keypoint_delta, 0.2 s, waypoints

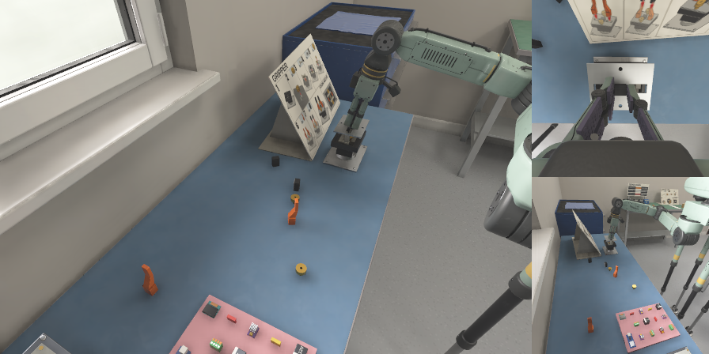R 259 489 821, -15 99 8, 45 0 89, 19. Base. Camera 627, -1 66 75, 100 2 0

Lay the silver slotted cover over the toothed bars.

R498506500509500519492500485 B500500500
